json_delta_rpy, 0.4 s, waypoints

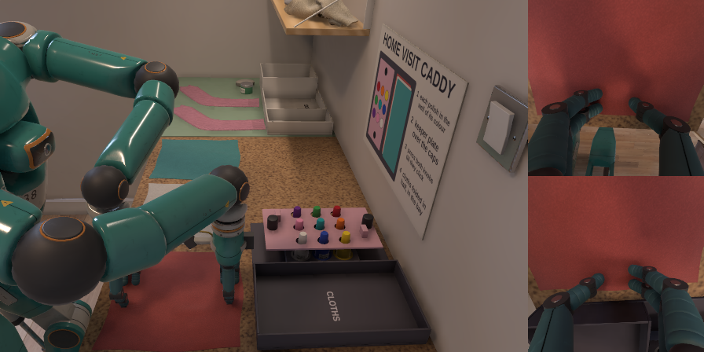R 526 -127 798, 0 0 -100, 0 100 0, 33, tips 0 -25 146, 12 25 147, -12 25 147. L 328 -128 798, 1 0 -100, 1 -100 0, 36, tips 0 27 146, 12 -27 147, -12 -27 147. Base. Camera 545 -717 1411, 6 85 -52, 100 -5 3

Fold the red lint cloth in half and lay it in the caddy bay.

{"right": {"position": {"x": -0.3, "y": -2.0, "z": -3.2}, "rotation": {"roll": -0.3, "pitch": 0.2, "yaw": -0.1}, "grip": 0.15, "thumb": {"thumb_x": 0.0, "thumb_y": 10.2, "thumb_z": -0.9}, "index": {"index_x": 0.0, "index_y": -9.2, "index_z": -0.8}, "middle": {"middle_x": 0.0, "middle_y": -1.7, "middle_z": -0.3}}, "left": {"position": {"x": 0.0, "y": 0.1, "z": -2.0}, "rotation": {"roll": 0.0, "pitch": 0.1, "yaw": 0.0}, "grip": 0.26, "thumb": {"thumb_x": 0.0, "thumb_y": 0.2, "thumb_z": -0.1}, "index": {"index_x": 0.0, "index_y": 1.1, "index_z": 0.1}, "middle": {"middle_x": 0.0, "middle_y": 7.6, "middle_z": 0.1}}, "base": {"forward": 0.1, "left": 0.1, "turn_left": 0.0}}
